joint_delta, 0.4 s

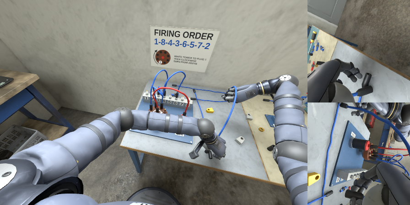R joints 57 24 -9 47 76 -102 -154, 674 -257 180, 61 48 -63, -70 69 -15, 10, tips 15 31 124, 24 55 126, 6 56 125, -10 43 56, -22 42 51. L joints 58 -1 -87 86 56 -58 -31, 410 -193 44, 34 4 -94, 34 93 16, 57, tips 15 -11 124, 24 -83 125, 6 -83 125, -10 -40 66, -21 -39 60. Torso joints 708. Base. Camera 127 19 638, 65 16 -74, 24 -97 0

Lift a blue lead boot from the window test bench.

R500500500499500500500490t502519494i497489496m500492496r500500500l500500500 L525516520564509455535499t500500500i500500500m500500500r500500500l500500500 B500500500
